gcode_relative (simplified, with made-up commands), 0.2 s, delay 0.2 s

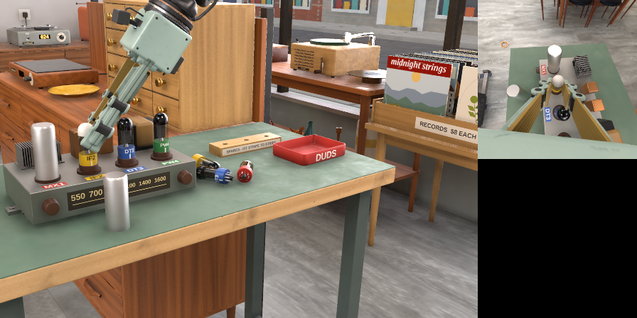R 981 -57 131, 15 55 -82, 97 -25 0, 26. Camera 88 278 393, 76 -56 -31, -59 -81 2

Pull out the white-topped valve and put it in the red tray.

G91 G1 X0.3 Y0.1 Z7.0 A0.0 B0.2 C-0.1 S0.0
